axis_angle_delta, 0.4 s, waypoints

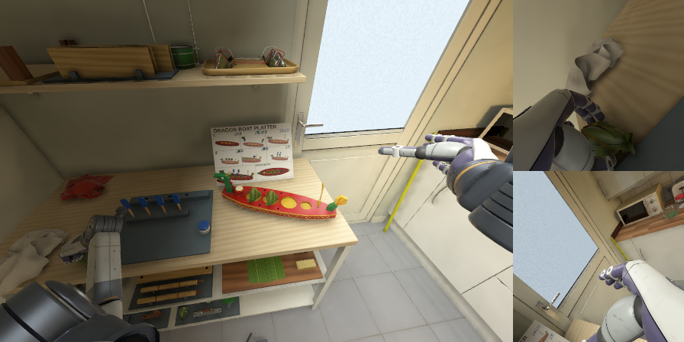R 540 -111 489, 71 62 -33, 67 -75 1, 96, tips 15 -12 123, 21 106 124, 4 106 125, -13 107 122, -28 104 102. L 188 719 23, -23 13 -96, 33 -92 -20, 45, tips 15 -17 124, 24 -79 125, 6 -76 125, -10 -40 64, -21 -40 57. Base. Head 24 38. Camera 129 35 673, 72 32 -62, 40 -91 0

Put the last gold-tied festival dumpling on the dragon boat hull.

right position: 0.0 0.0 0.0
left position: 1.2 -1.4 3.7; rotation: 0.00 -0.02 -1.00 3.7; gripper: 2.8; thumb: 0.1 -1.0 -0.2; index: 0.0 0.7 -0.1; middle: 0.0 0.6 -0.1; ring: 0.0 0.0 -0.5; little: 0.0 0.0 -0.3
base: 0.0 0.0 0.0
